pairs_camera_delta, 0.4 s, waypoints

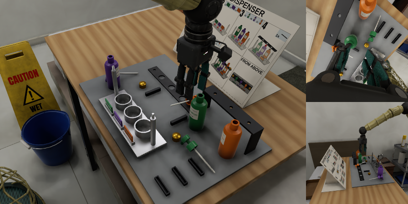R 103 -43 731, 0 73 69, -71 49 -52, 44. Camera 653, 0 -73 -69

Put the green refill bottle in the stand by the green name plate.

position x=+42 y=+3 z=+1 rotation rx=+0.2 ry=-2.4 rz=-3.1
